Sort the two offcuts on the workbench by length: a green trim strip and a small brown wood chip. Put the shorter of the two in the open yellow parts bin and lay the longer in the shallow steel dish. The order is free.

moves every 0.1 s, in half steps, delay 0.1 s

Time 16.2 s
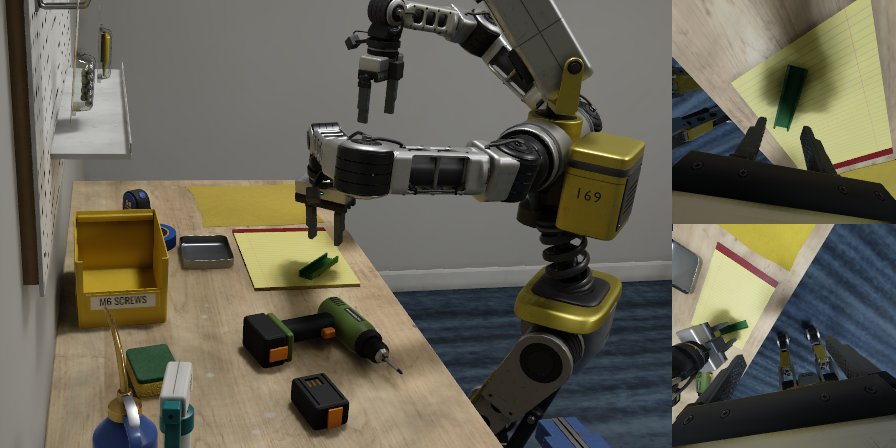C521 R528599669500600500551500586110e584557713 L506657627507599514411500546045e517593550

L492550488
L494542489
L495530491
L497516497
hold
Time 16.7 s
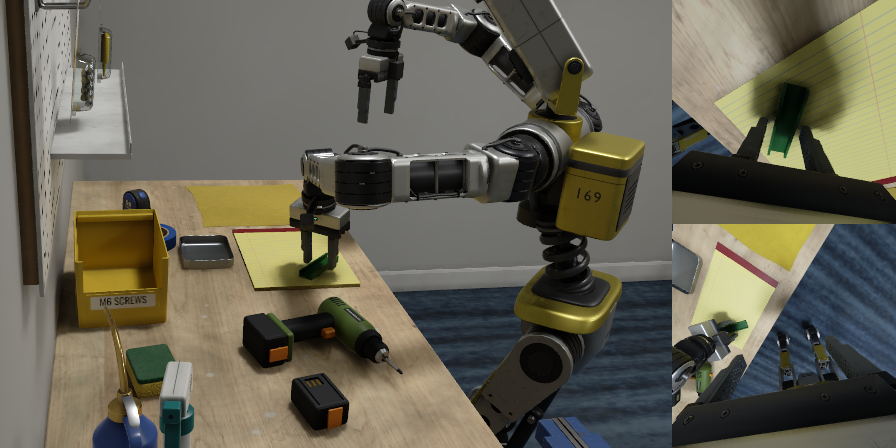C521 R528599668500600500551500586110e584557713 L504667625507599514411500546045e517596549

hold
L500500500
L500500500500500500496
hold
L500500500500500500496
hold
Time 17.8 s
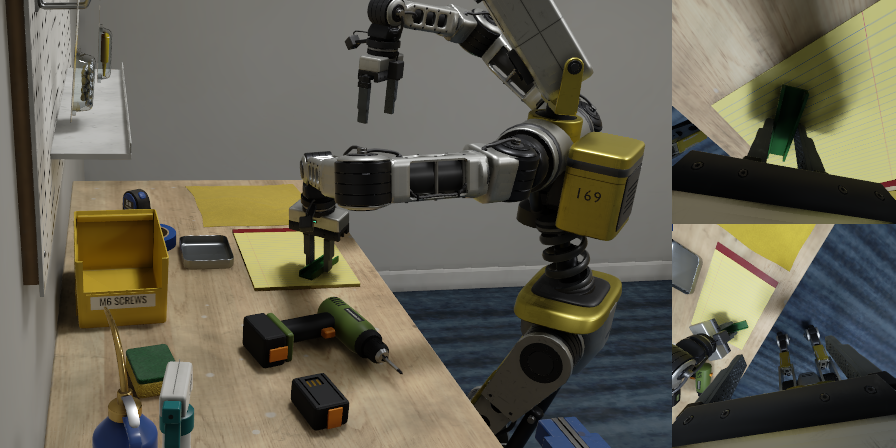C521 R528599668500600500551500586110e584557713 L504668625507599514411500546030e517596549

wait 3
L500476500500498500500
L493450501500494500500
L468438509500484500500
L442442515500476500500
L417466522500470500500e483480536
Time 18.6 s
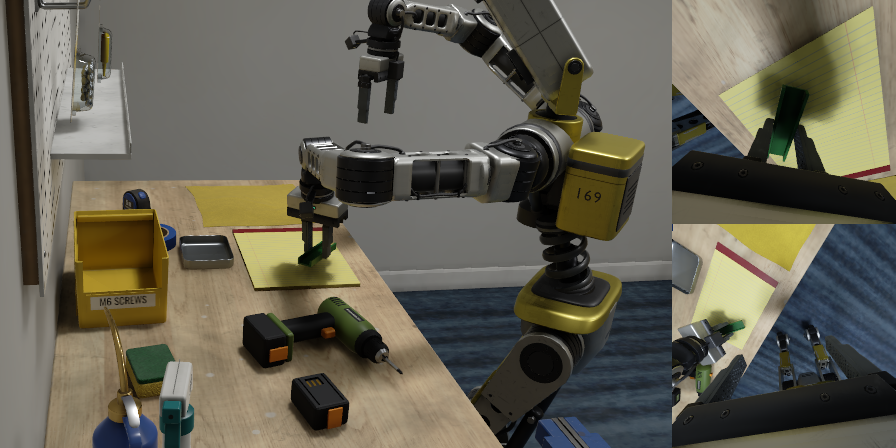C521 R528599668500600500551500586110e584557713 L499657626506599514408500539029e517593550

L404492528500466500500
L400504528500462500500
L401508526499462502500
L399508526499464502500
L399508526501464503500
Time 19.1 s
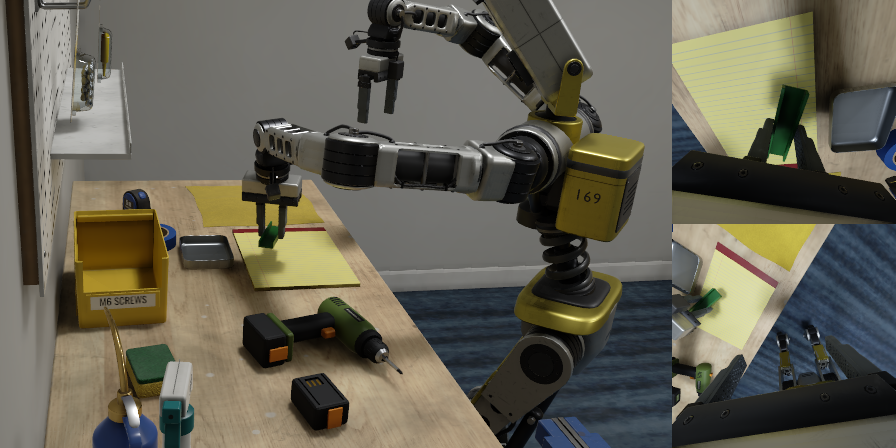C521 R528599668500600500551500586110e584557712 L476655632502599515400501510029e511592562

L401508525501466503500
L405508526499468502500
L415506524499474502500
L427506520499480502500
L454506512499488502500
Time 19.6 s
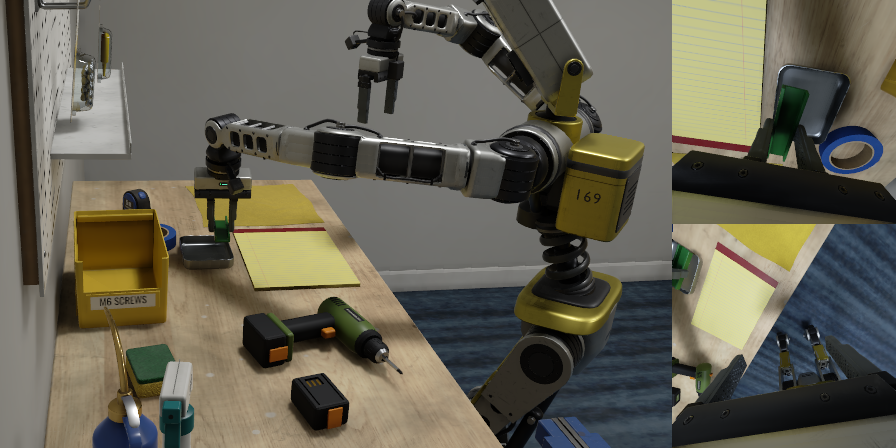C521 R528600669500600500551500586110e584557713 L448657639497599515402500478029e507597590

L483504504
hold
hold
hold
L503506482
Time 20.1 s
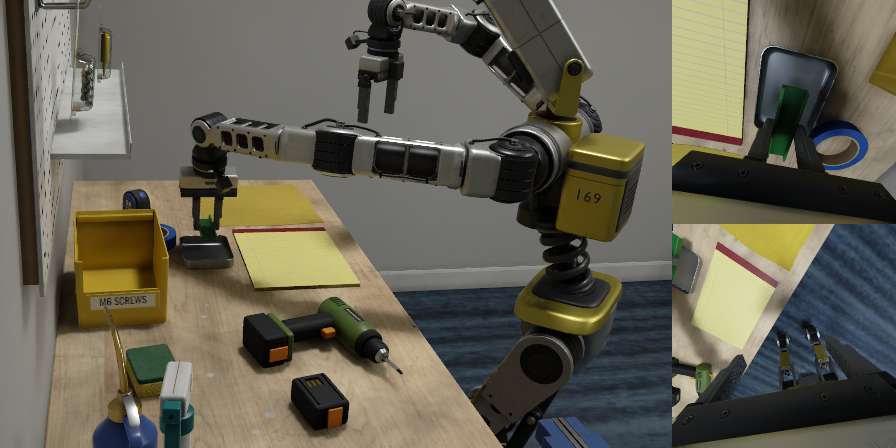C521 R528599668500600500551500586110e584557713 L444657640496599515403500475029e508598594

L507514466
L507526466
L506536479501500498500
L504536491
L502530496
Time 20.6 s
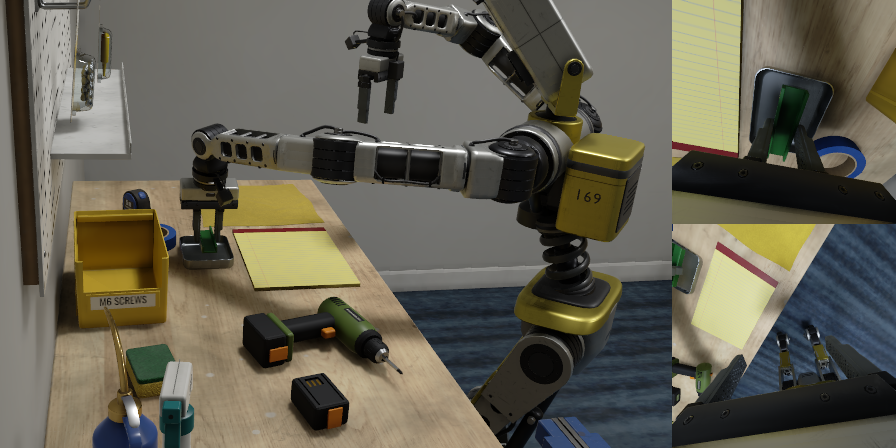C521 R528600669500600500551500586110e584557713 L446664634496599515403500474029e507600585

L500524500
L500520500
L500512500
hold
hold
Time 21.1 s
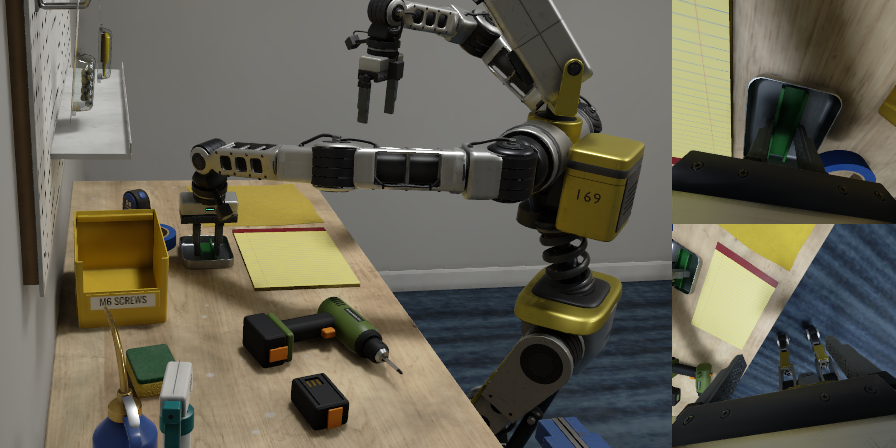C521 R528599668500600500551500586110e584557713 L446669633496599515403500474030e507602586

L500502500500500500516
hold
hold
hold
L499486502
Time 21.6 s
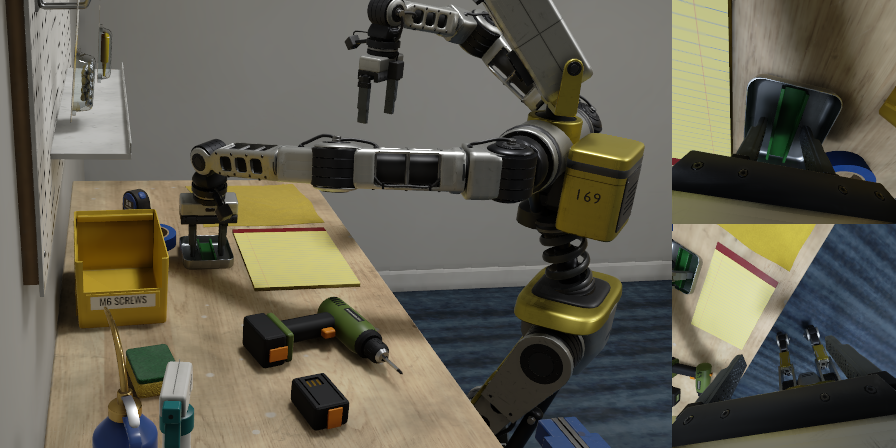C521 R528599669500600500551500586110e584557713 L446669633496599515403500474046e507603586

L499464502
Re499500502 L505438498500500500504e499460480
L516418493
L533414488500500500504
L555424481
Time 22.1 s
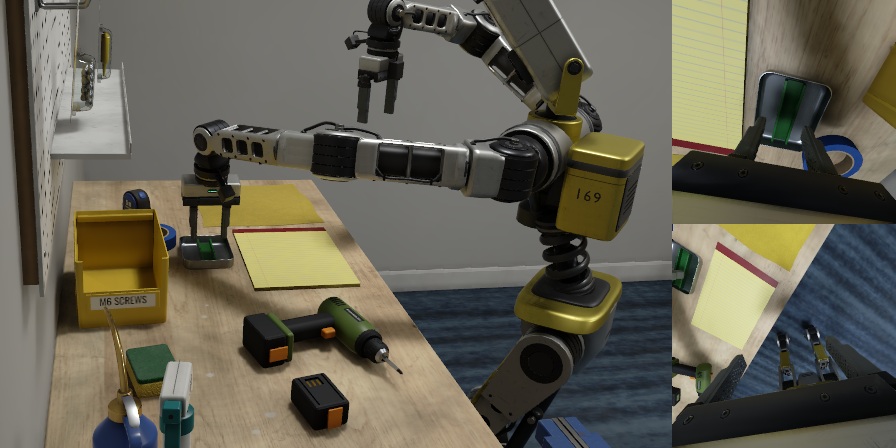C521 R528600669500600500551500586110e584557713 L448654633496599515403500474054e508593579

L564438476
L561454477
L545472484
hold
L504498500500500500503
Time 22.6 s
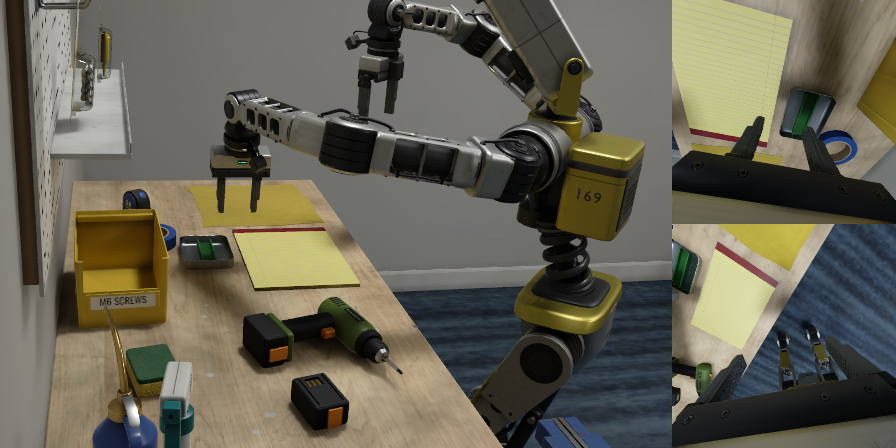C521 R528599668500600500551500586110e584557713 L462641628496599515403500475054e511587565

hold
hold
hold
hold
hold
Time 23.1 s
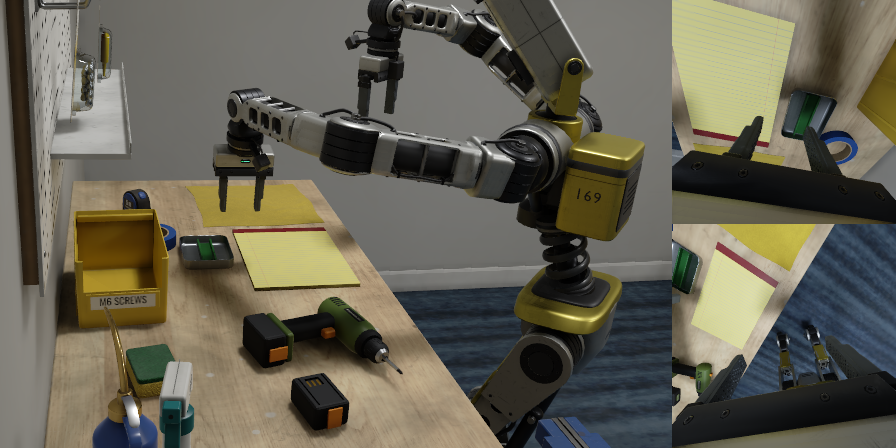C521 R528599668500600500551500586110e584557713 L462641628496599515403500474057e511587564

hold
hold
hold
hold
hold
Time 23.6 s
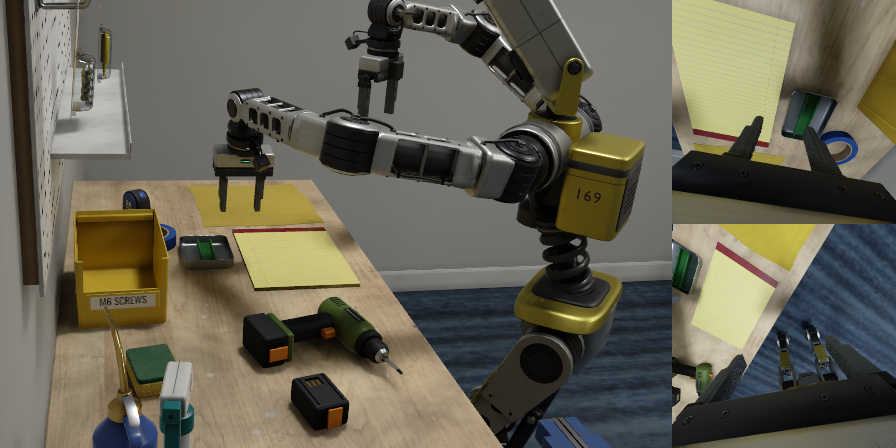C521 R528599668500600500551500586110e584557713 L462641628496599515403500474057e511587564

done
